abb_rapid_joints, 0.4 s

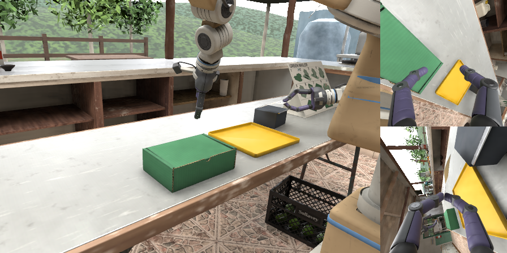R joints 40 69 -83 89 22 22 -107, 492 -335 941, 75 63 -21, -22 -6 -97, 0, tips 0 -6 146, 0 6 146. L joints 114 27 -125 111 -39 -16 -51, 491 143 989, 50 -27 -83, 62 -56 55, 66, tips 0 42 147, 0 -41 147. Torso joints 536. Base. Camera -102 648 1183, 74 -59 -32, -62 -79 4
T_ROB_R: MoveAbsJ [40.3,69.4,-83.3,89.4,21.8,21.7,-106.8], vmax, fine, tool0;
T_ROB_R: g_MoveTo 0.0;
T_ROB_R: Set_thumb [0.0,-5.9,145.7];
T_ROB_R: Set_index [0.0,6.0,145.9];
T_ROB_L: MoveAbsJ [113.7,27.2,-124.9,110.6,-39.4,-16.3,-51.0], vmax, fine, tool0;
T_ROB_L: g_MoveTo 66.3;
T_ROB_L: Set_thumb [0.0,41.9,146.6];
T_ROB_L: Set_index [0.0,-41.1,146.8];
Set_torso [535.6];
Set_base [0.0,0.0,0.0];

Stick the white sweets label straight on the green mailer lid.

T_ROB_R: MoveAbsJ [43.9,59.9,-85.9,102.8,20.9,-1.7,-113.8], vmax, fine, tool0;
T_ROB_R: Set_thumb [0.0,4.6,140.7];
T_ROB_R: Set_index [0.0,-7.0,139.9];
T_ROB_L: MoveAbsJ [113.8,27.0,-124.8,110.5,-39.7,-16.2,-50.8], vmax, fine, tool0;
T_ROB_L: g_MoveTo 66.8;
T_ROB_L: Set_thumb [0.0,41.7,146.5];
T_ROB_L: Set_index [0.0,-41.3,146.8];
Set_base [0.0,-0.1,0.0];
